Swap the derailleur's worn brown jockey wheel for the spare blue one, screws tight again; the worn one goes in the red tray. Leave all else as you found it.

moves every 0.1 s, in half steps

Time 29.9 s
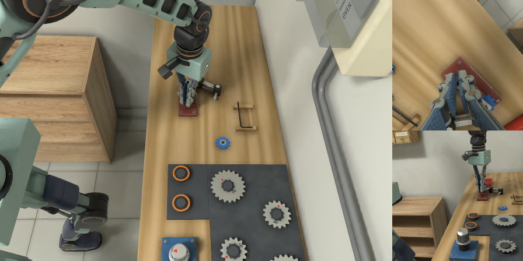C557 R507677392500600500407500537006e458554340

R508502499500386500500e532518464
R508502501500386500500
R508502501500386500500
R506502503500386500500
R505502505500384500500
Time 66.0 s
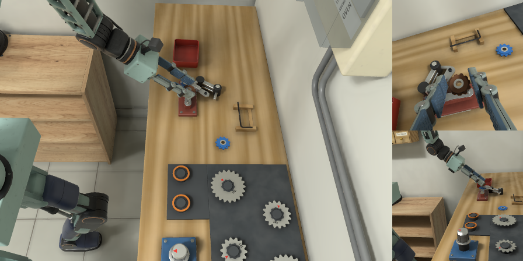C557 R506668397576565502503500400039e442546351

R496488598500502502500
R496502609500502502500
R496502611500502502500
R494500610
R494500608502500502500
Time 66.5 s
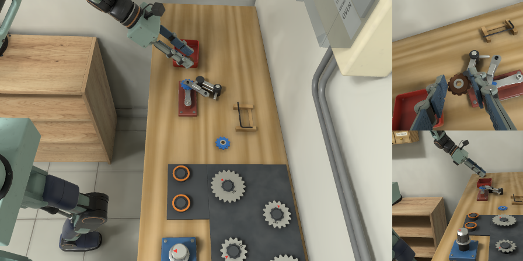C557 R505666427574567499500499400039e443557365

R496500609502500502500
R497502605
R498520585502500500500
R497538562
R501544533e506546527
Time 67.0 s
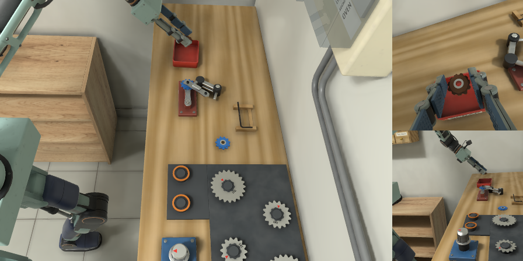C557 R504670451573568498498499400039e443573380

R501538510
R502520500
R500506500
hold
hold
R507508495500502500500
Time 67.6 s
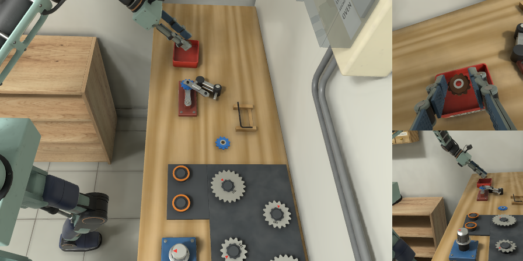C557 R504676453573568499499500400039e444577382

R511518492
R511530494500502500500
R509536495
R504534499
R500528500
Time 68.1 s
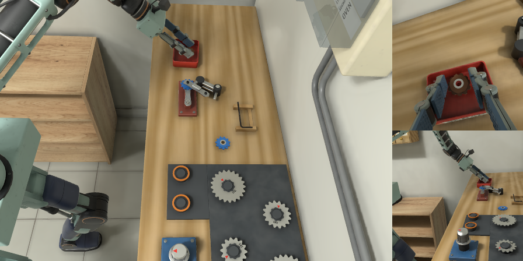C557 R506683451573568498497500400039e446581383

R498514500
R500504500
hold
hold
hold
R500504500
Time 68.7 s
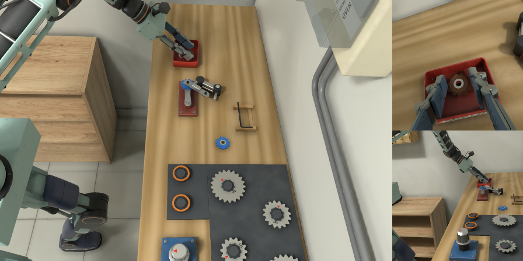C557 R506685451573568498498500400039e446582384

R500506500
R500508500
R500506500
R500506500
R500506500
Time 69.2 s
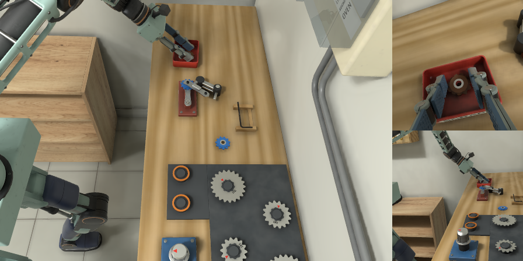C557 R506687451573568498498500400039e446583384

R500508500
R500500500
hold
hold
hold
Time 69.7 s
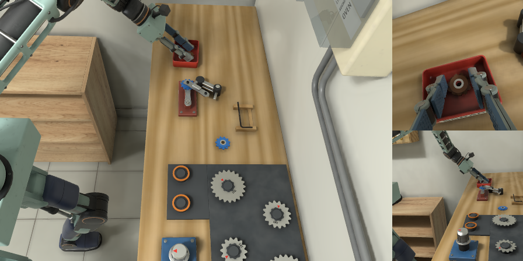C557 R506687451573568498498500400039e446583384

hold
hold
R500500500500500500510
R500500500500500500508
hold
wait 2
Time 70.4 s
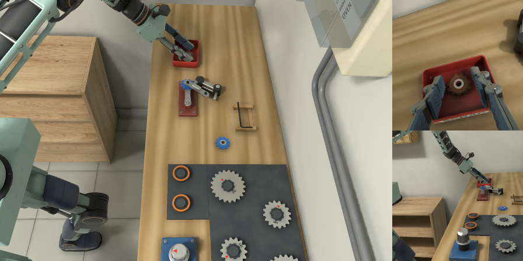C557 R506687451573568498498500400048e446583384

R500486500
R500470500
R500444500
R501424496
R505420477
